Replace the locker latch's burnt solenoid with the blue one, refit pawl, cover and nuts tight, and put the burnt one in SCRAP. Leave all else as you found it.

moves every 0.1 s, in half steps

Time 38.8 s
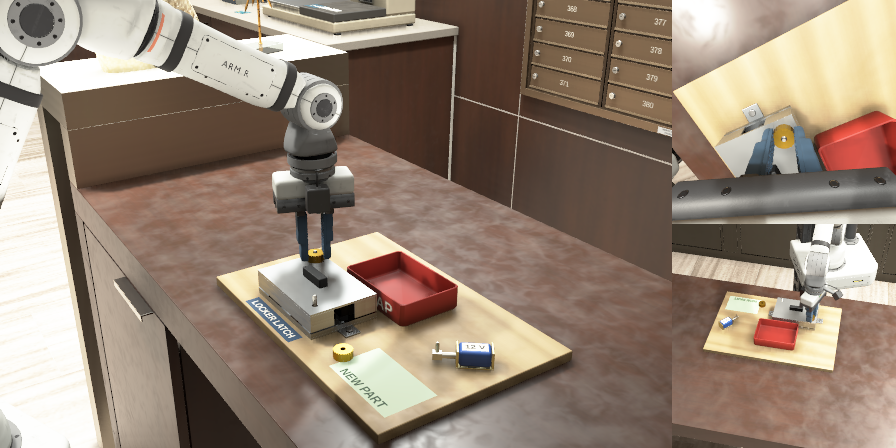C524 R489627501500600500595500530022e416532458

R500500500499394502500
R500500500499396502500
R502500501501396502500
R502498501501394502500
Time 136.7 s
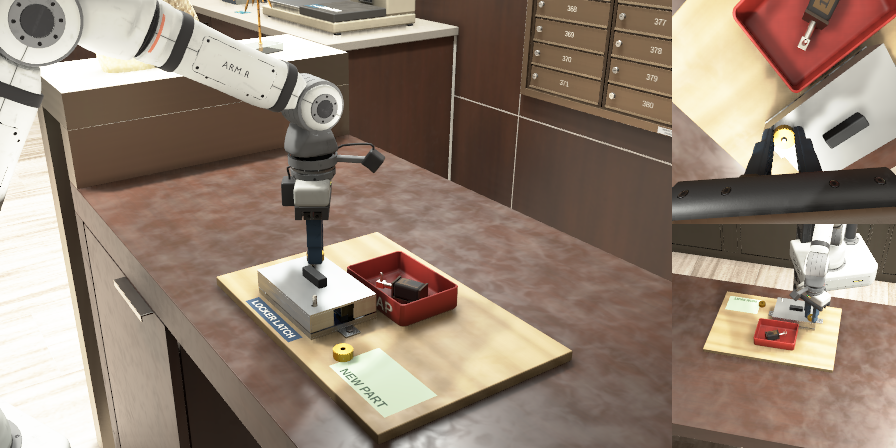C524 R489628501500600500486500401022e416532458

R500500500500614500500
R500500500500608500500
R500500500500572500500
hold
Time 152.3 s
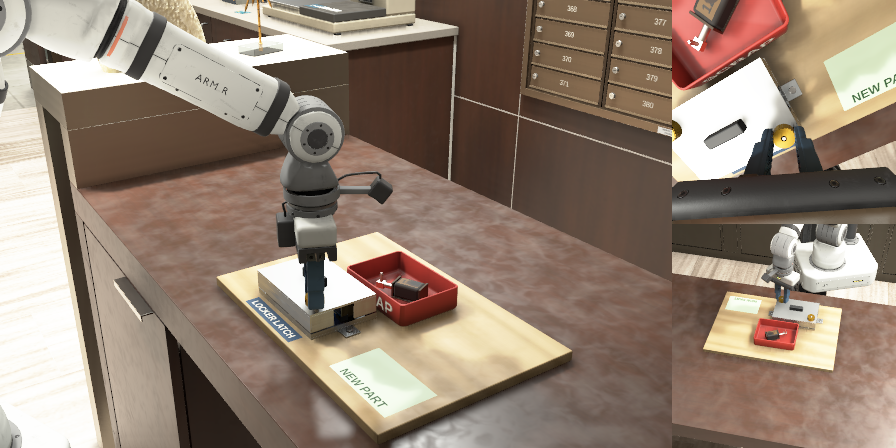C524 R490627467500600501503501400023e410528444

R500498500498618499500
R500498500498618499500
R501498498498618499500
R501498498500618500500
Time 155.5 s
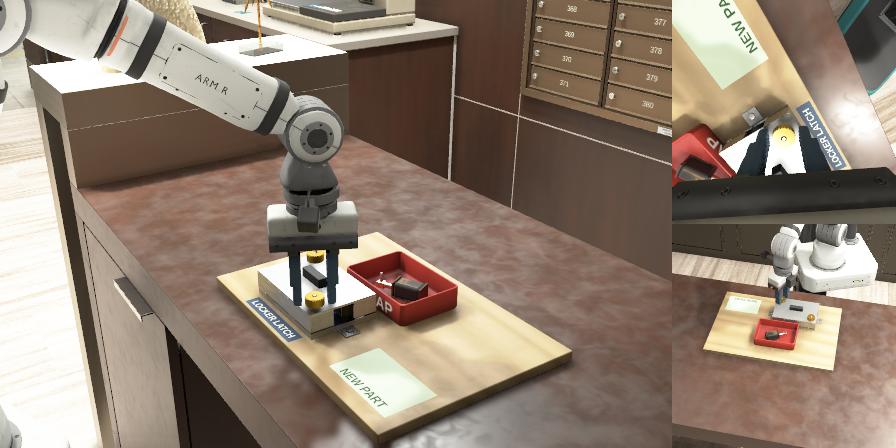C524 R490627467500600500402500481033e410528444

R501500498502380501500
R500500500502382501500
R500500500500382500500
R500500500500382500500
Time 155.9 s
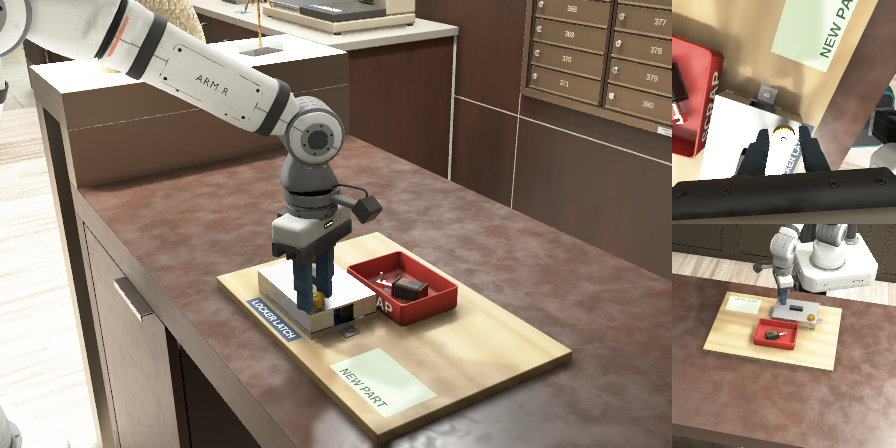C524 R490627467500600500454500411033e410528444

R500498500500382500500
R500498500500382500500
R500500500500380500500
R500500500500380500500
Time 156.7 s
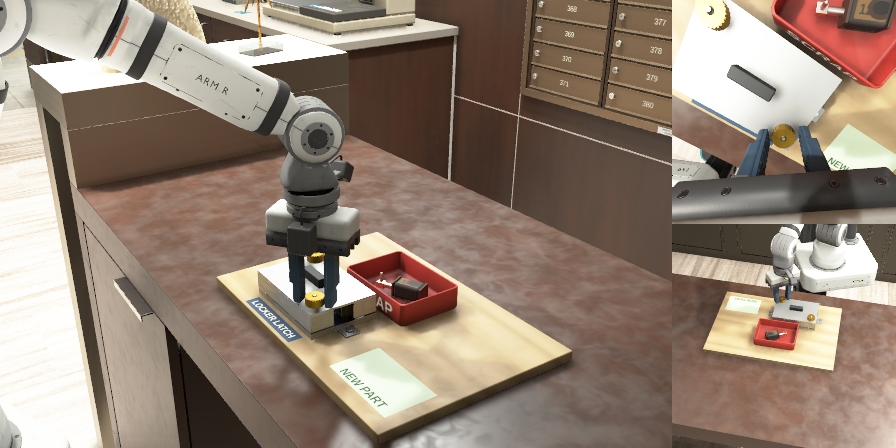C524 R490627467500600500597500475033e410528444

R500500500500382500500
R500500500500382500500
R500500500500380500500
R501498498500380500500
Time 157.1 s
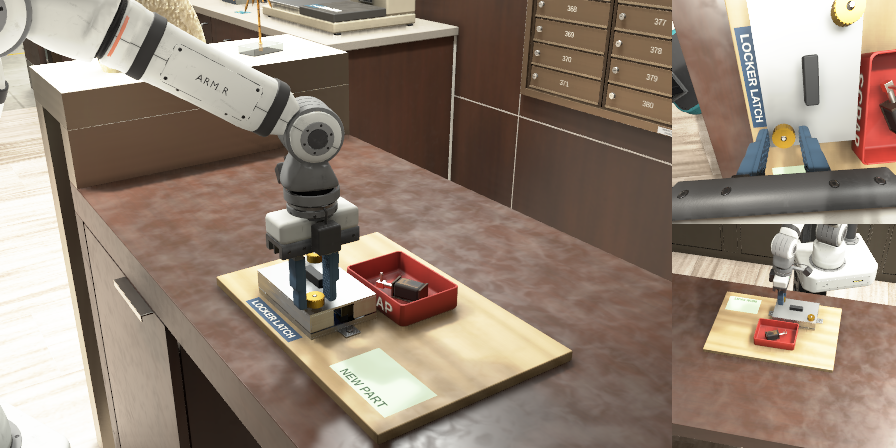C524 R490627467500600500580500560033e410528444

R501498498500382500500
R500500500500382500500
R500500500500390500467
R500500500500432500500
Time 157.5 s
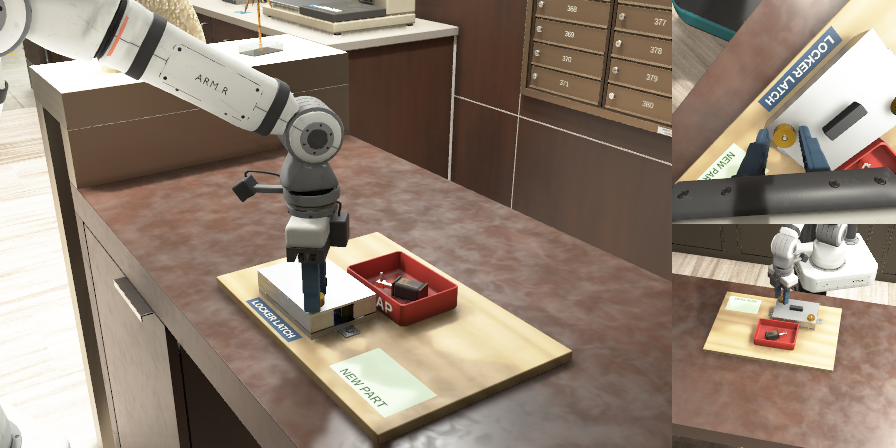C524 R490627467501600500505500600033e410528444

R500500500500476500500
hold
hold
hold
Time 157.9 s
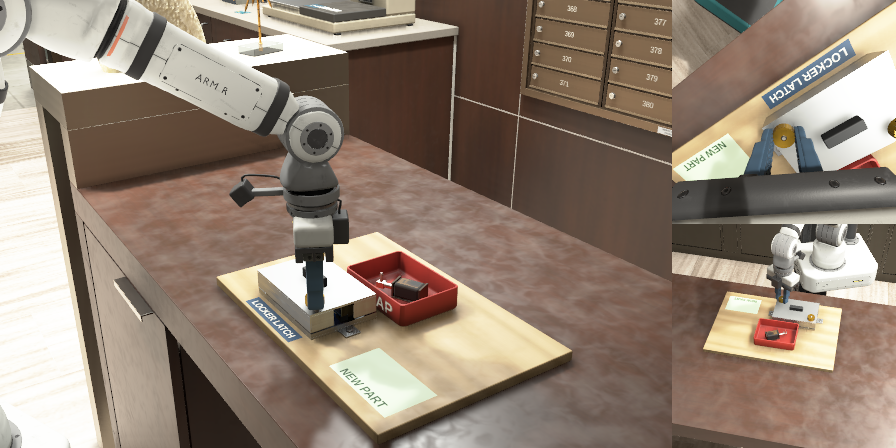C524 R490627467501600500494500600023e410528444

hold
hold
R501500498500550500500
R501500498500600500500
R501500498500618500500
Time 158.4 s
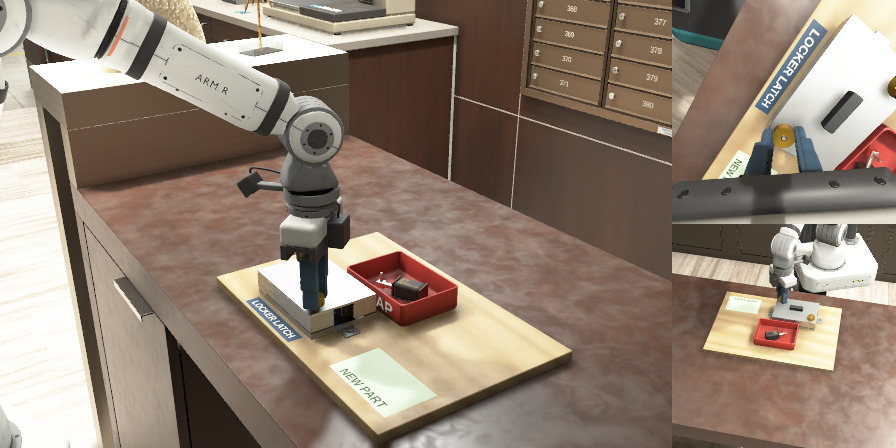C524 R490627467500600500541500591023e410528444

R501500498500618500500
R501500498500618500500
R501500498500618500500
R501500498500620500500
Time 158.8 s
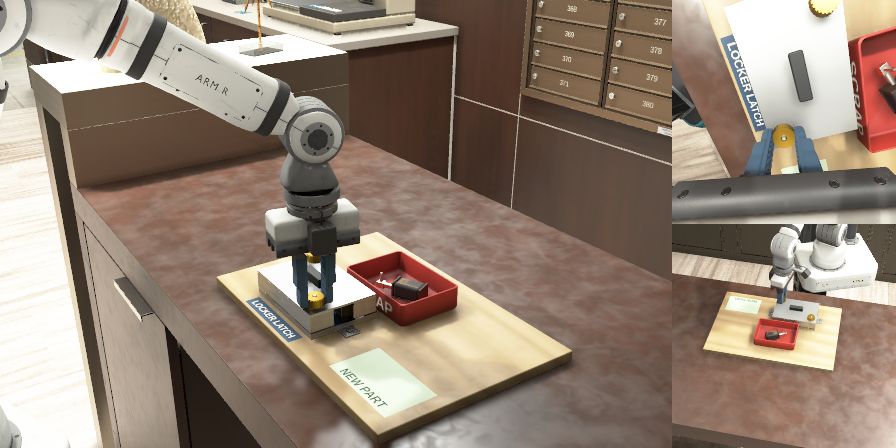C524 R490627467500600500597500525023e410528444

R501500498498620499500
R502500499498618499500
R502500499500618500500
R502500499500618500500
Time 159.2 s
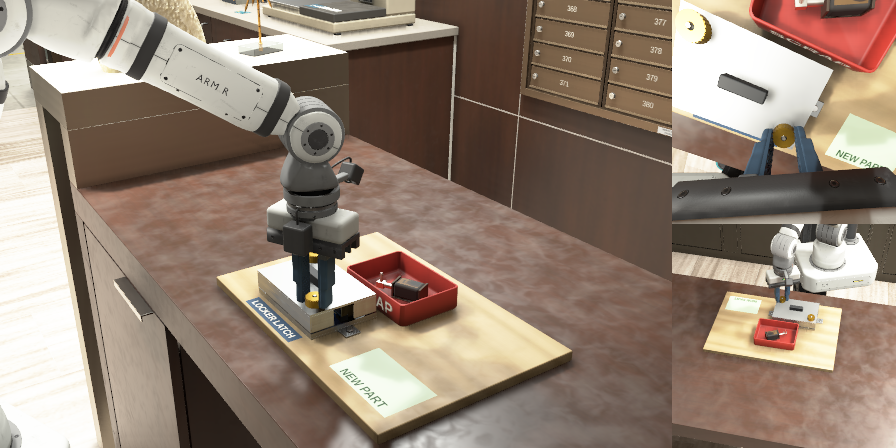C524 R490627467500600500580500440023e410528444

R502500499498618499500
R502500499498620499500
R502500499498620499500
R502500499499618498500
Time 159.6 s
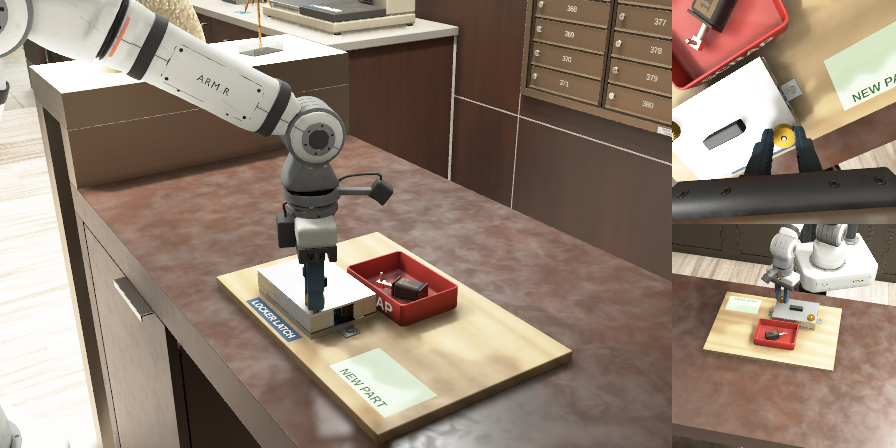C524 R490627467499600500503500400023e410528444

R502500499499618498500
R502500499498620499500
R503500497498620499500
R503500497498618499500
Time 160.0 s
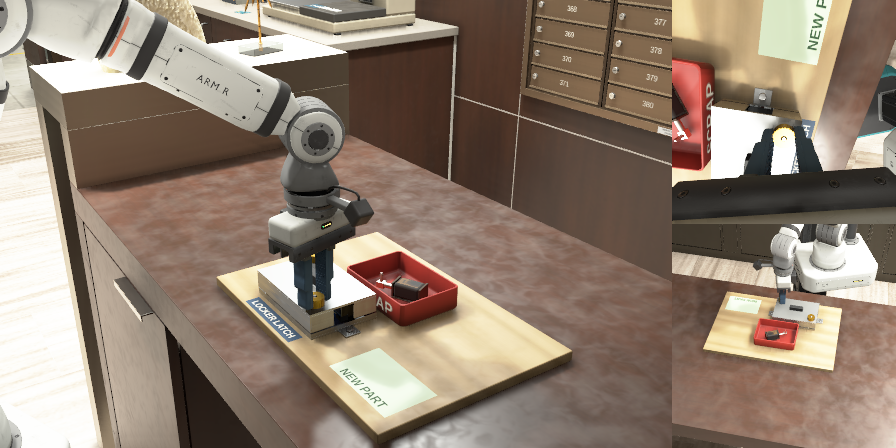C524 R490627467500600500424500436023e410528444

R502500499500618500500
R501500498500618500500
R502500499498618499500
R502500499498620499500
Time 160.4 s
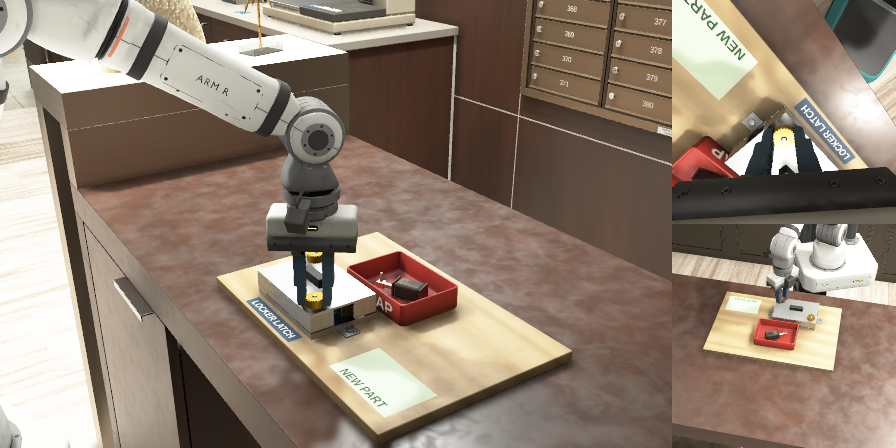C524 R490627467500600500402500519022e410528444

R502500499498620499500
R502500499498618499500
R502500499498610499511
R502500499499570498500
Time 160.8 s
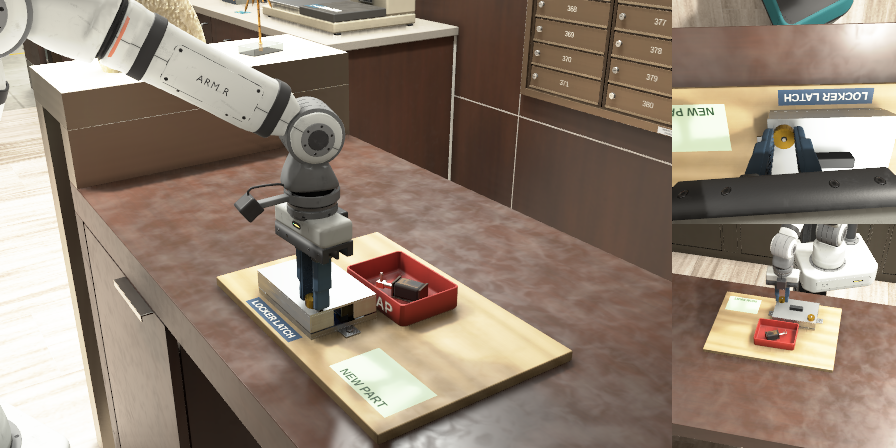C524 R490627467500600501448499585022e410528444

hold
hold
R500500500500500500500
hold
hold
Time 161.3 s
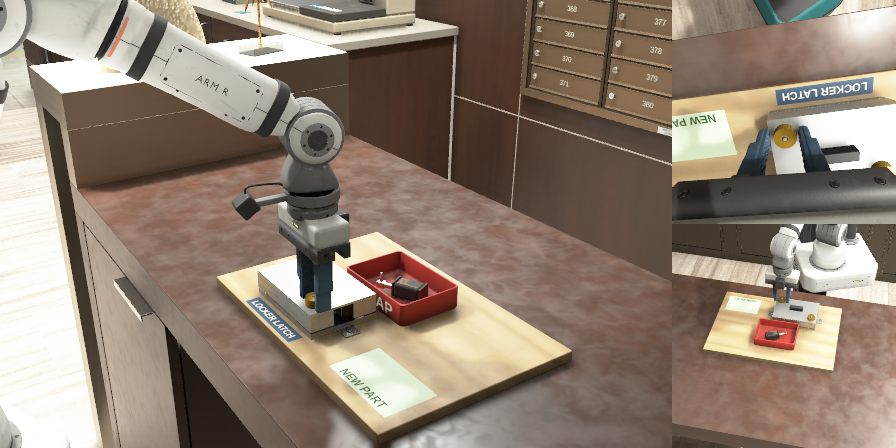C524 R490627467500600500452500588033e410528444

hold
R500500500500450500500
R500500500500400500500
R500500500500382500500
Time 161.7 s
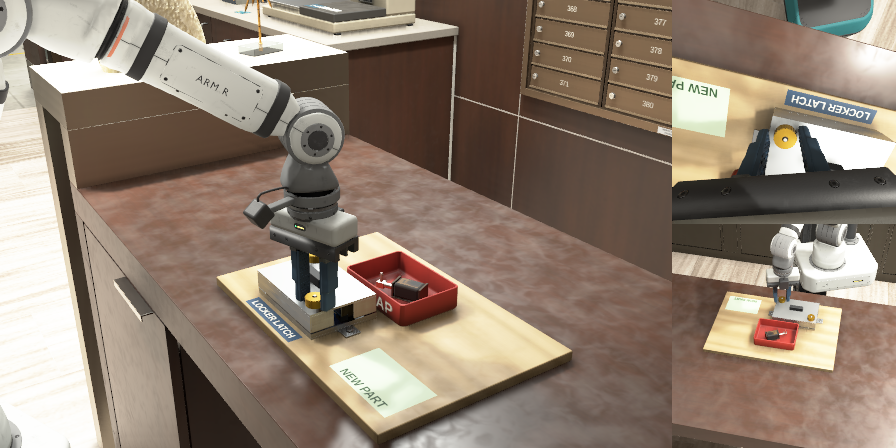C524 R490627467500600500417500555033e410528444

R500498500500382500500
R500498500500382500500
R500500500500382500500
R500500500500380500500
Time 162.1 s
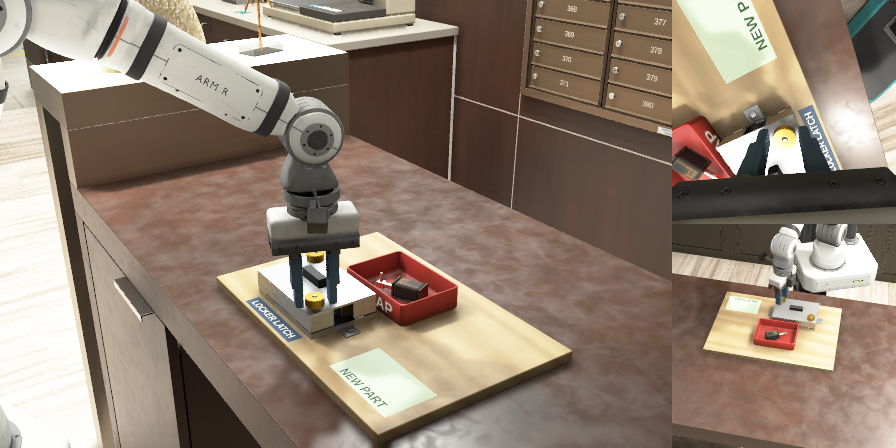C524 R490627467501600500405501470033e410528444

R500500500500380500500
R500500500499382502500
R500500500499382502500
R502500501502382501500
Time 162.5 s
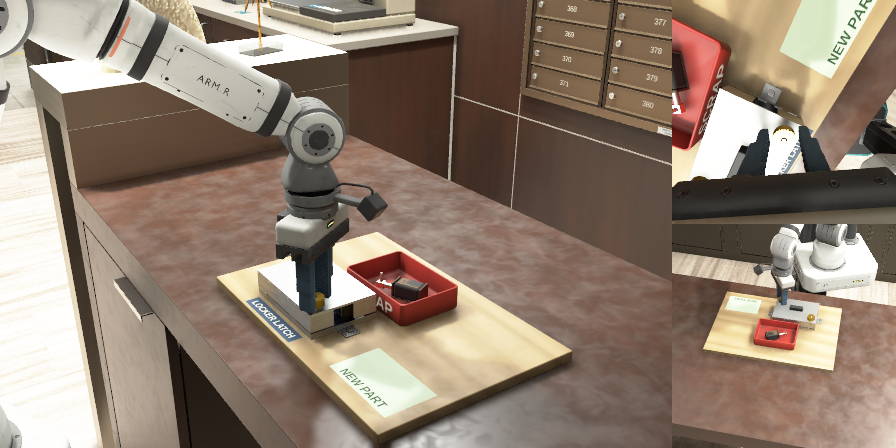C524 R490627467500600500465500406033e410528444

R500498500502382501500
R500498500500382500500
R500500500500380500500
R500500500500380500500
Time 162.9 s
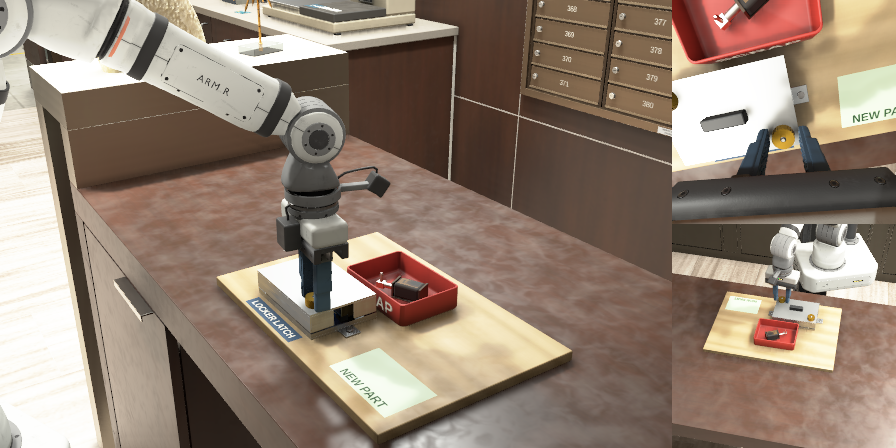C524 R490627467500600500551500414033e410528444

R500500500500382500500
R499498502500382500500
R500500500500382500500
R500500500500382500500
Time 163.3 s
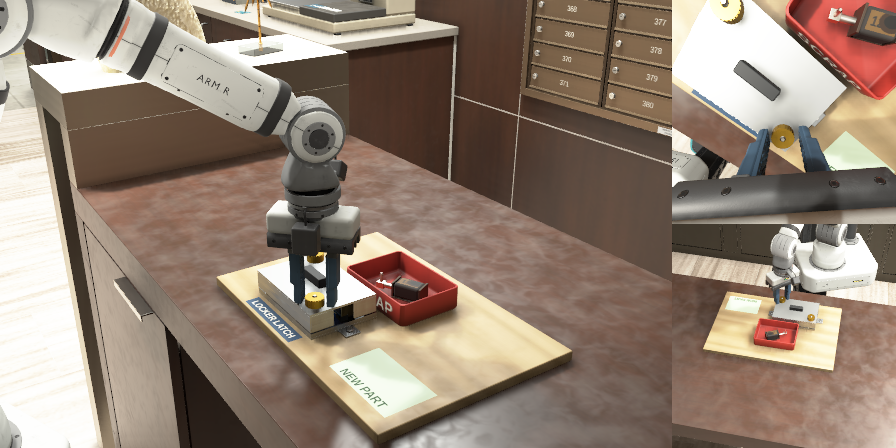C524 R490627467500600500599500486033e410528444

R500500500502382501500
R500498500502380501500
R501500498500380500500
R500500500500382500500
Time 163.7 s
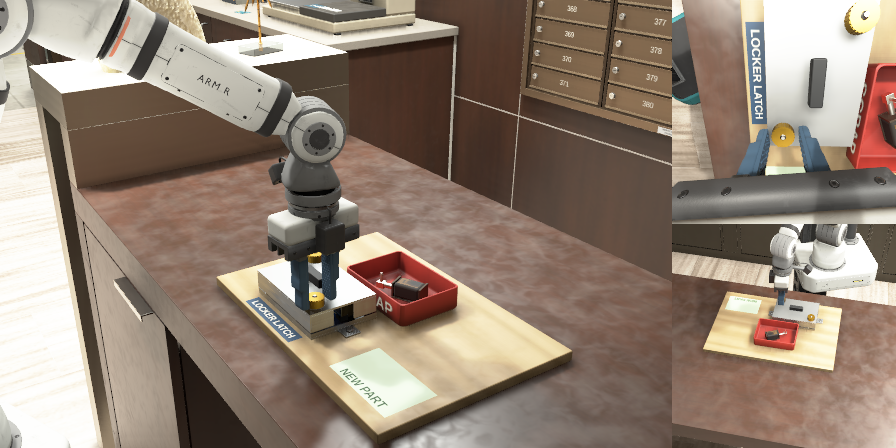C524 R490627467500600500572500569033e410528444

R500500500500382500500
R500498500500382500500
R500498500500390500467
R500500500500430500500
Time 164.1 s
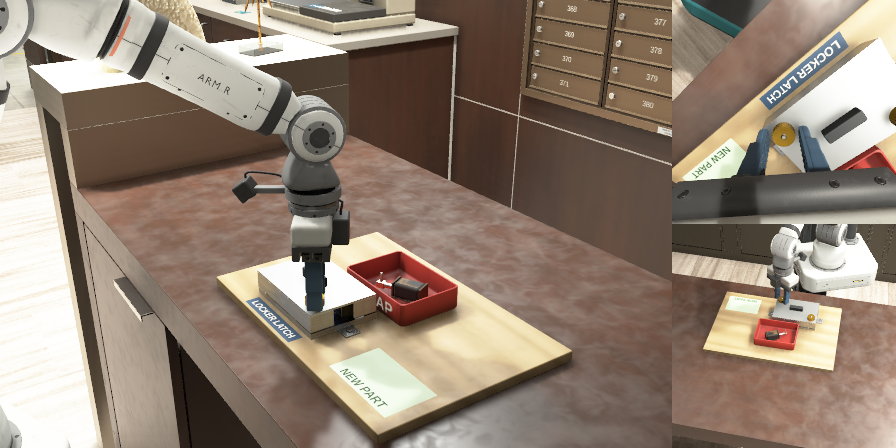C524 R490627467500600500499500600033e410528444

hold
hold
hold
hold
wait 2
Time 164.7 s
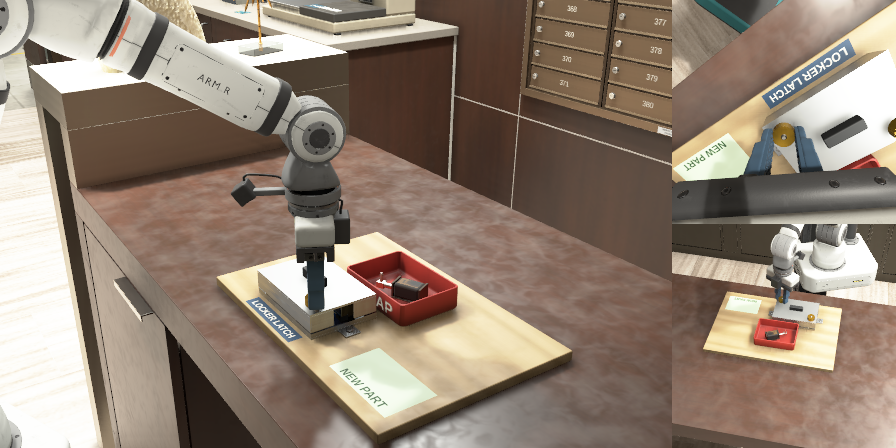C524 R490627467500600500494500600024e410528444

R500500500500550500500
R500500500500600500500
R500500500500616500500
R499500502500618500500
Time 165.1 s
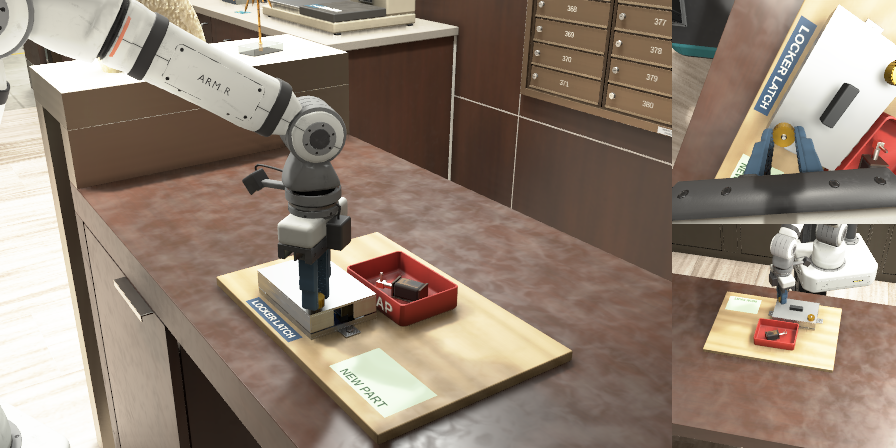C524 R490627467500600500551500586024e410528444

R499500502500618500500
R501500502498618499500
R501500502498620499500
R501500502500620500500
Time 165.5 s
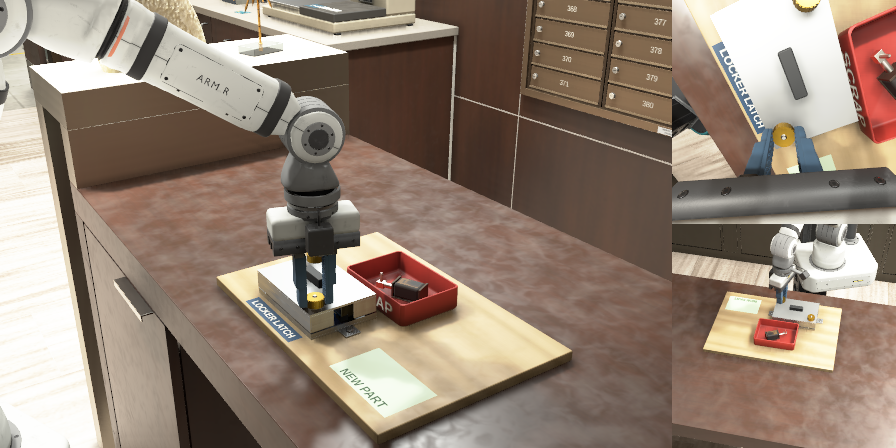C524 R490627467500600500599500514024e410528444

R503500503500618500500
R503500503500618500500
R503500503500618500500
R505500504501618498500
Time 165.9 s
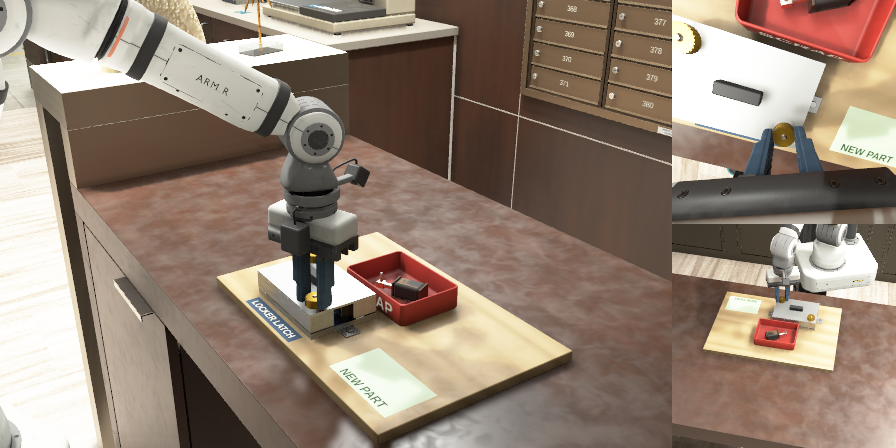C524 R490627467499600500573501432024e410528444

R506500502499620498500
R506500502499620498500
R506500502499618498500
R506500500499618498500
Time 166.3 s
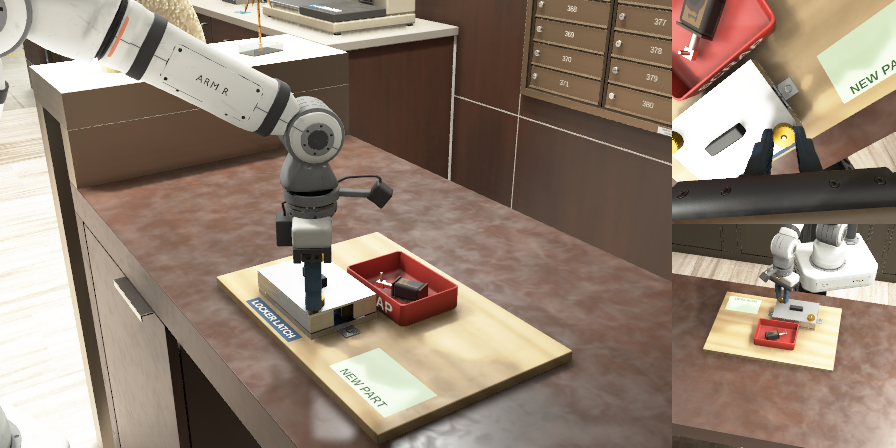C524 R490627467499600500492500400024e410528444

R506500500499618498500
R506500500499618498500
R506500500499620498500
R505500497498620499500
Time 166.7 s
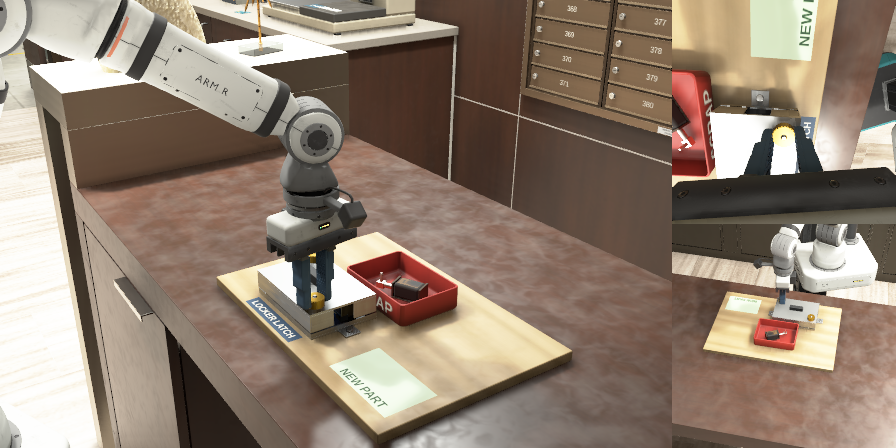C524 R490627467500600501417500444024e410528444

R505500497498618499500
R505500497498618499500
R503500497498618499500
R503500497498618499500
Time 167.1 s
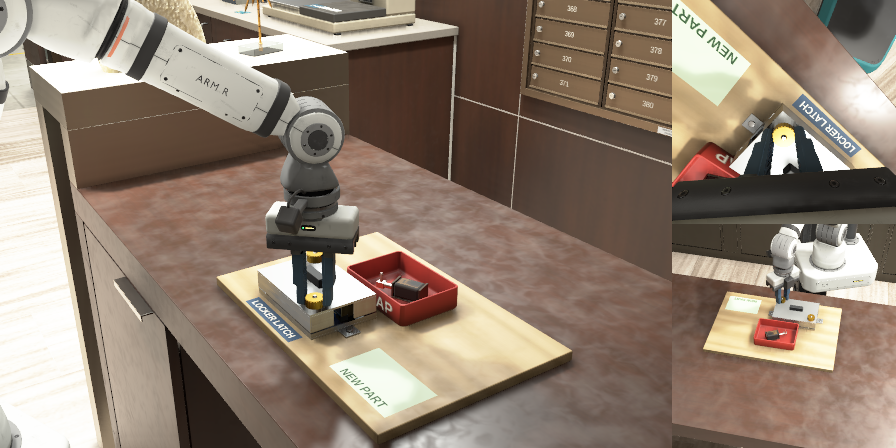C524 R490627467500600501405500530024e410528444

R503500497498618499500
R501500498498612501510
R501500498498570501500
R501500498498524499500
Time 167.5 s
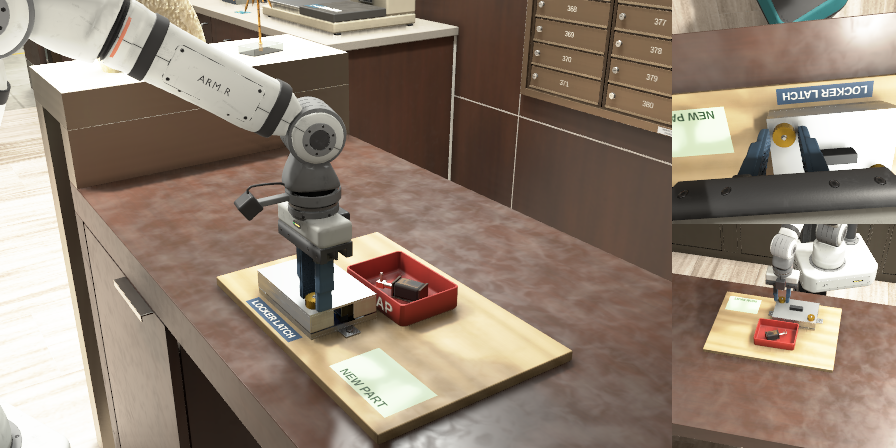C524 R490627467500600500450500587034e410528444

hold
hold
hold
R500500500500450500500
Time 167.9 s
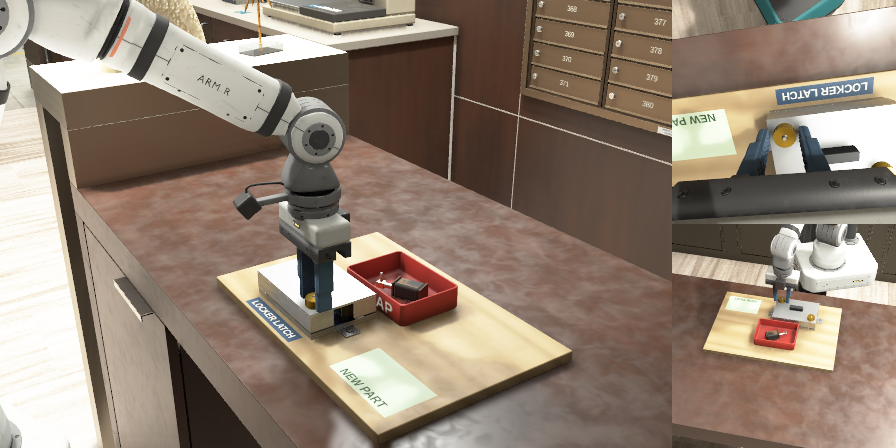C524 R490627467500600500447500585034e410528444

R500500500502400501500
R500500500502382501500
R500498500500382500500
R500498500500382500500
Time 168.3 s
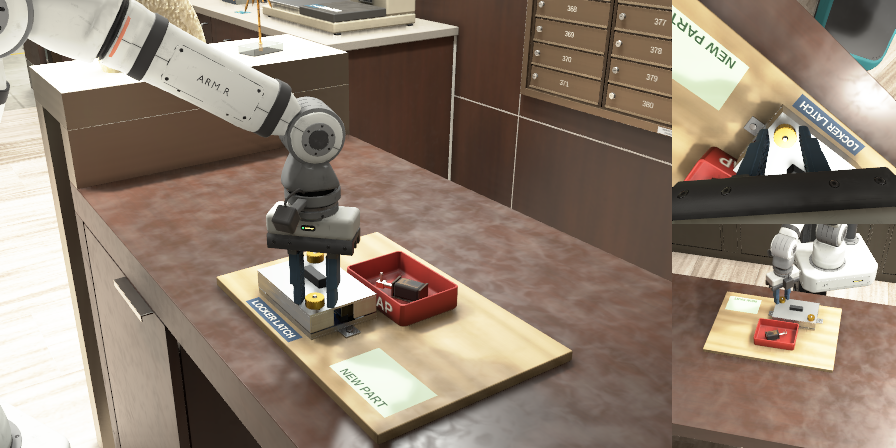C524 R490627467500600500401500513034e410528444

R500500500502382501500
R500500500502382501500
R500500500500382500500
R500500500500380500500
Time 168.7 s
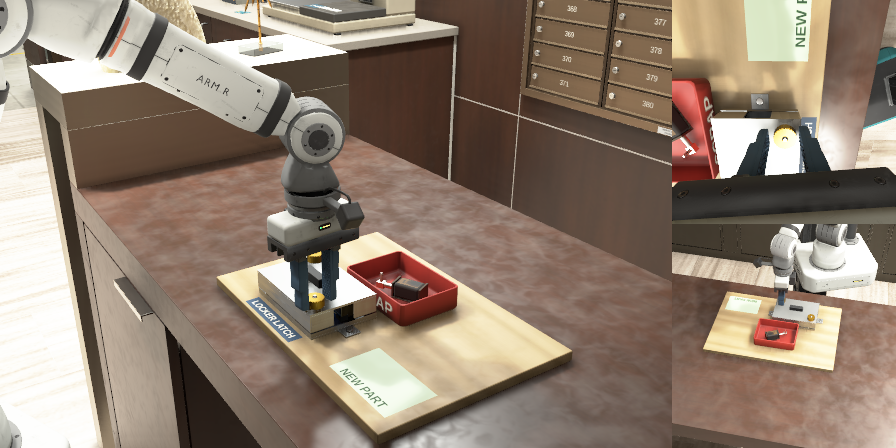C524 R490627467500600500428500431034e410528444

R500500500500380500500
R500500500500382500500
R500500500500382500500
R500500500499382502500
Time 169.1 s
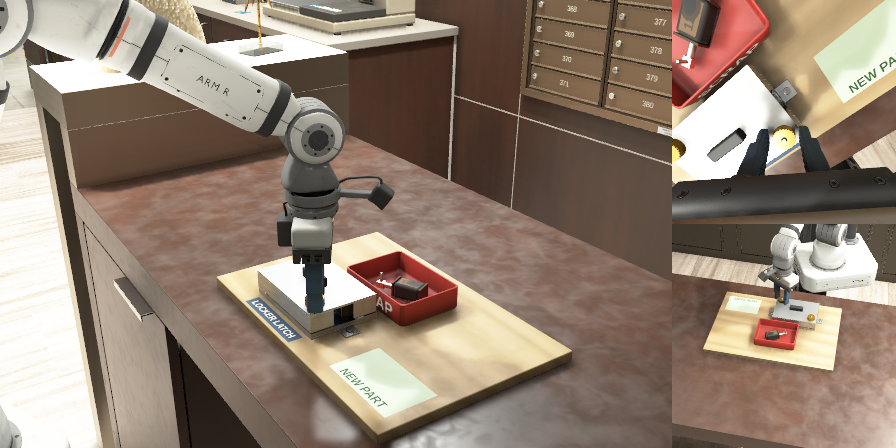C524 R490627467500600500509500400034e410528444

R500500500499382502500
R500500500502382501500
R500498500502382501500
R500498500500380500500
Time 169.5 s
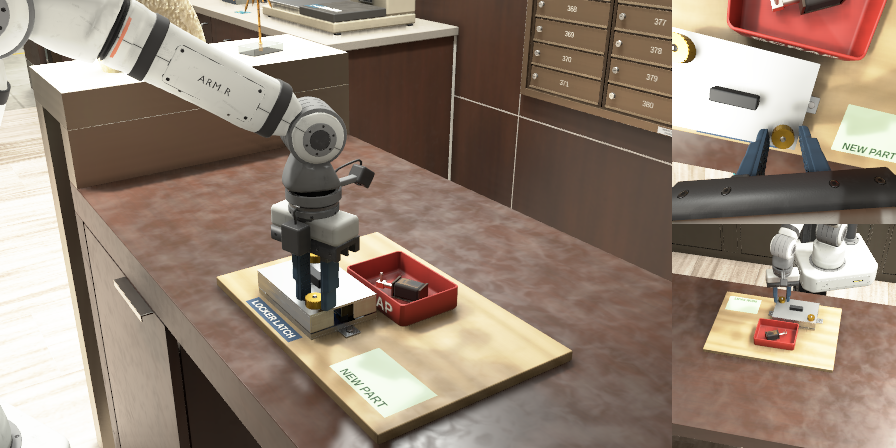C524 R490627467500600500583500445034e410528444

R500500500500380500500
R500500500500382500500
R500500500500382500500
R500500500500382500500
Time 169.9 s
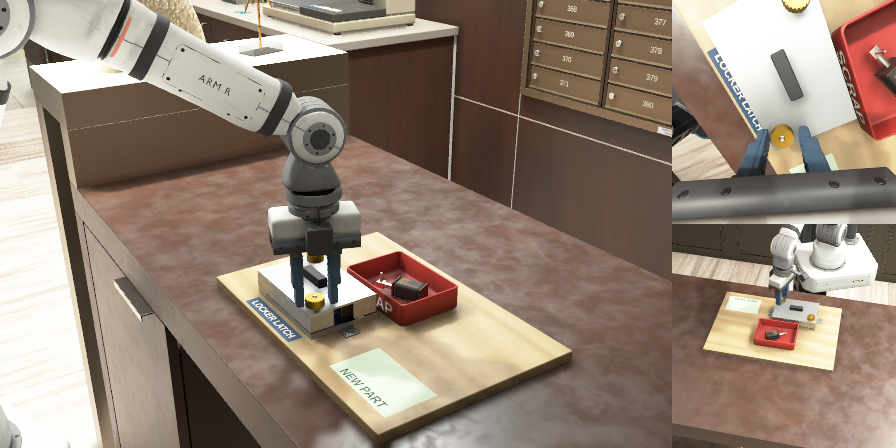C524 R490627467500600500595500531034e410528444

R500500500502382501500
R500500500502382501500
R500500500500382500500
R500500500500380500500
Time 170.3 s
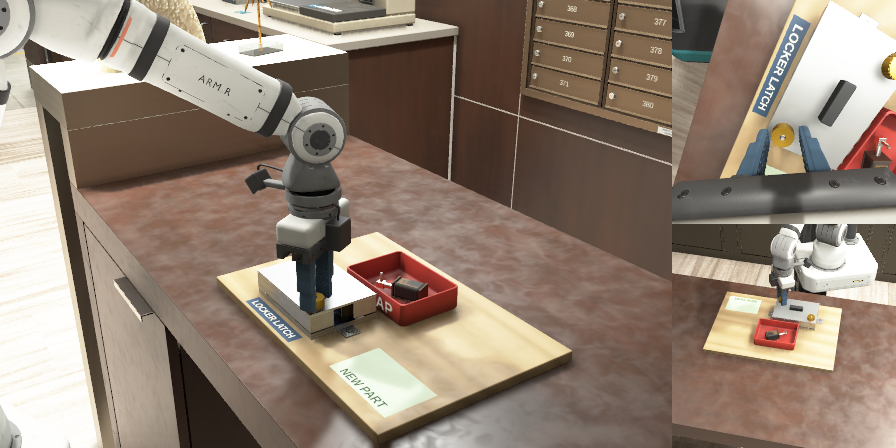C524 R490627467500600500536500593034e410528444

R500500500500388500466
R501500498500432500500
R500498500500476500500
hold
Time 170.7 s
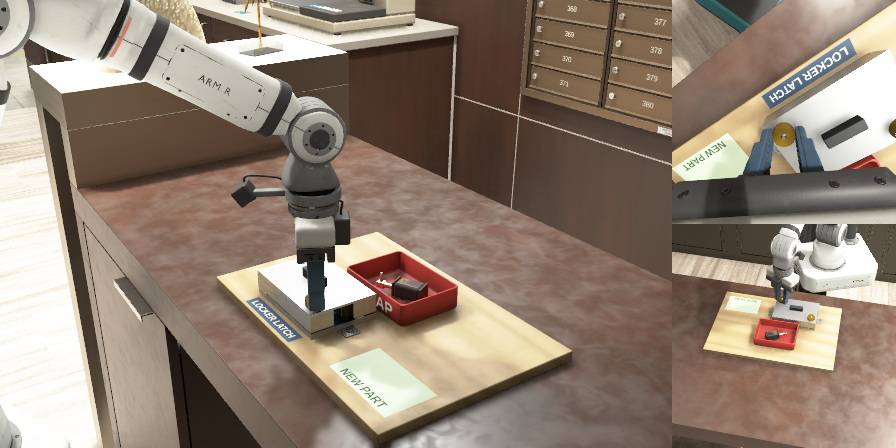C524 R490627467500600499494501600024e410528444

hold
hold
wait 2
R500500500500548500500
R500500500500596500500
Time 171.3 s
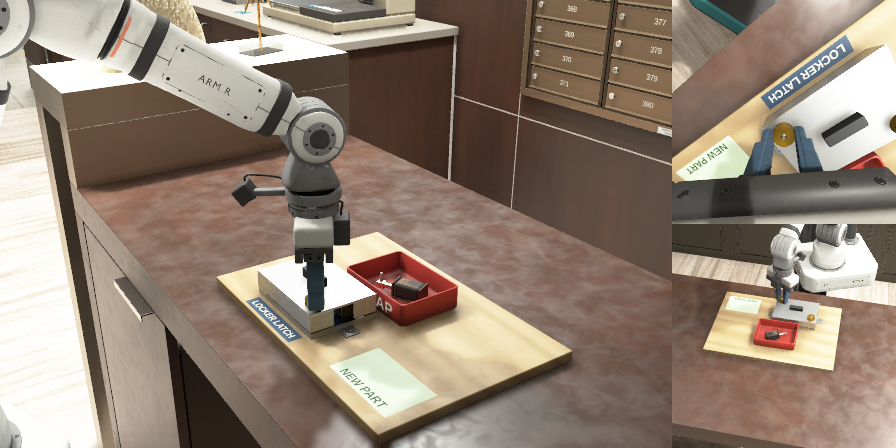C524 R490627467500600500508500600024e410528444

R500500500500614500500
R499500502500614500500
R499500502500614500500
R499500502498614499500
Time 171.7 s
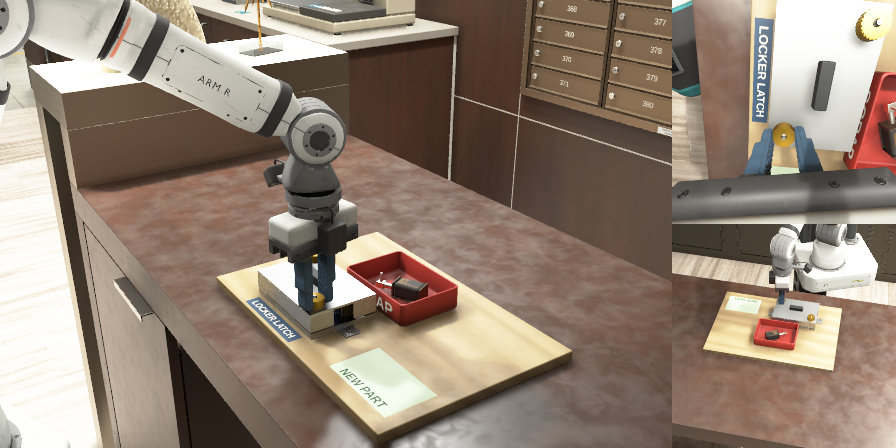C524 R490627467500600500581500559024e410528444

R501500502498614499500
R501500504500614500500
R503500505500614500500
R503500505500616500500
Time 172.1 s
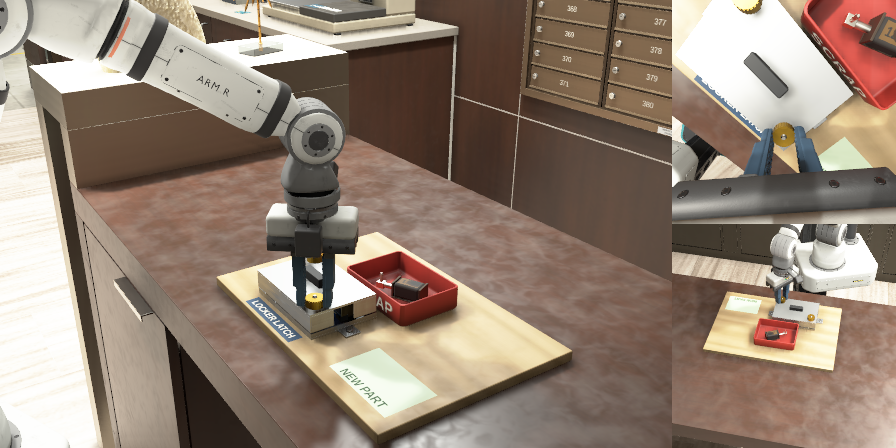C524 R490627467499600500597501477024e410528444

R503500503501616498500
R505500504501614498500
R505500504499614498500
R506500502499614498500
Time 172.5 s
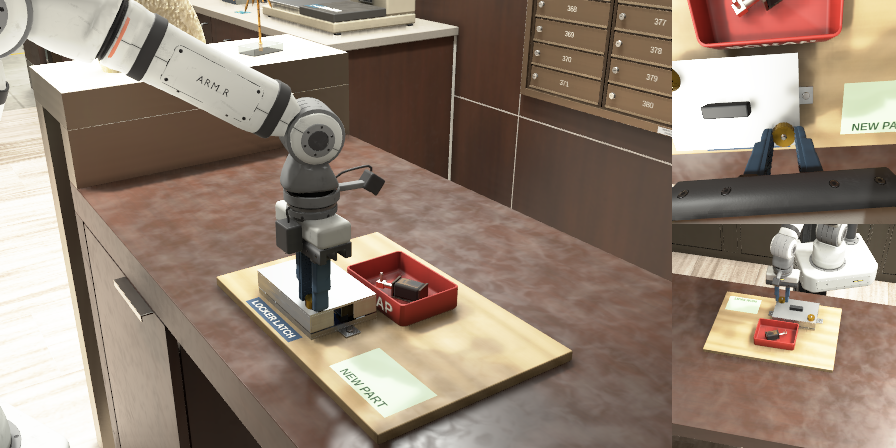C524 R489627467499600500545501411024e410528444

R506500502499614498500
R506500502499614498500
R506500500499614498500
R506500500499616498500
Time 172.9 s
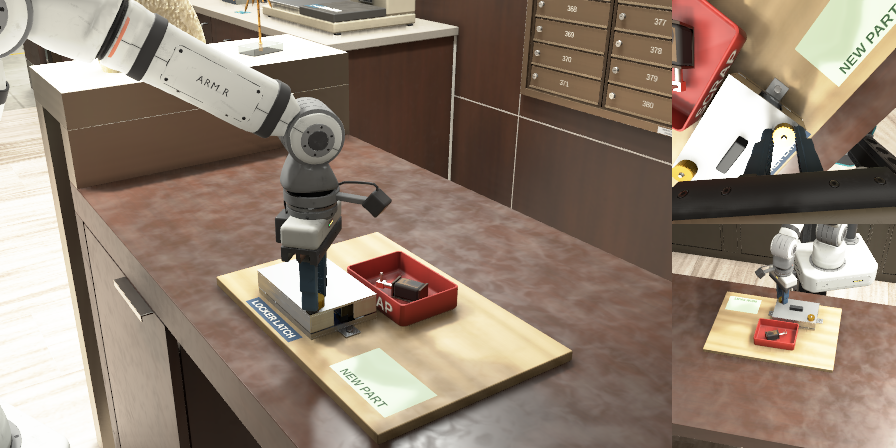C524 R490628467500600500463500407024e410528444

R502500501498616499500
R499500502500608500500
R501500502500570500500
hold
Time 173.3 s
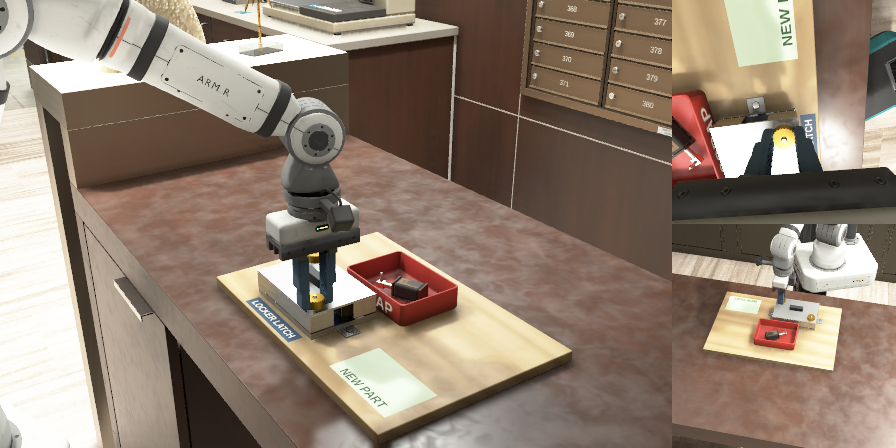C524 R490628467500600500411500454023e410528444

hold
hold
R502500501501504498511
hold
hold
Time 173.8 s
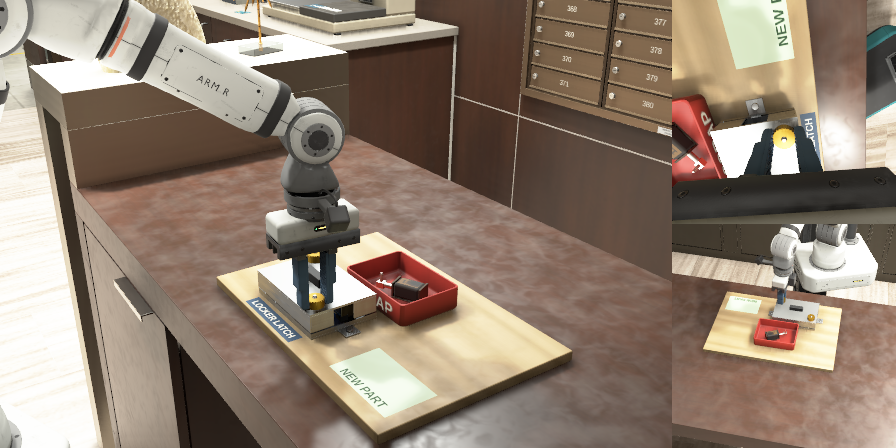C524 R490627467500600500410500456028e410528444

hold
R500500500
hold
R500492500
R500476500
